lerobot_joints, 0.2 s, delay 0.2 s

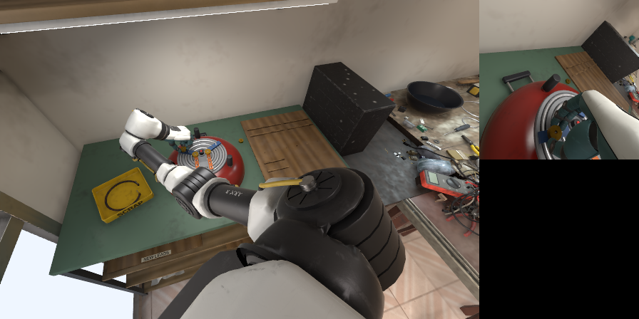R joints 45 0 47 -36 -97 97, 564 -343 131, 0 0 -100, -18 -98 0, 17, tips 15 30 124, 24 62 125, 6 62 125, -10 42 56, -22 42 51. Torso joints 455. Base. Head -51 51. Camera 41 -62 732, 40 -49 -78, -78 -63 0
{"j1.pos": 44.7, "j2.pos": 0.5, "j3.pos": 47.0, "j4.pos": -36.4, "j5.pos": -97.3, "j6.pos": 96.8, "grip.pos": 18, "thumb_x.pos": 14.9, "thumb_y.pos": 29.6, "thumb_z.pos": 124.1, "index_x.pos": 23.6, "index_y.pos": 61.6, "index_z.pos": 125.3, "middle_x.pos": 6.5, "middle_y.pos": 62.2, "middle_z.pos": 124.7, "ring_x.pos": -10.4, "ring_y.pos": 42.5, "ring_z.pos": 55.8, "little_x.pos": -22.0, "little_y.pos": 42.0, "little_z.pos": 51.0, "t1.pos": 455.0, "forward.pos": 0.0, "left.pos": 0.0, "turn_left.pos": 0.0, "pan.pos": -51.0, "tilt.pos": 50.9}

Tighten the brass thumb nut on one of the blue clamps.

{"j1.pos": 49.3, "j2.pos": 0.6, "j3.pos": 38.7, "j4.pos": -34.7, "j5.pos": -99.9, "j6.pos": 106.6, "grip.pos": 3, "thumb_x.pos": 16.7, "thumb_y.pos": 41.0, "thumb_z.pos": 120.9, "index_x.pos": 22.4, "index_y.pos": 55.5, "index_z.pos": 123.1, "middle_x.pos": 6.3, "middle_y.pos": 57.3, "middle_z.pos": 122.6, "ring_x.pos": -10.1, "ring_y.pos": 42.4, "ring_z.pos": 55.9, "little_x.pos": -21.3, "little_y.pos": 41.1, "little_z.pos": 51.6, "t1.pos": 455.0, "forward.pos": -0.1, "left.pos": 0.1, "turn_left.pos": 0.0, "pan.pos": -51.0, "tilt.pos": 50.9}
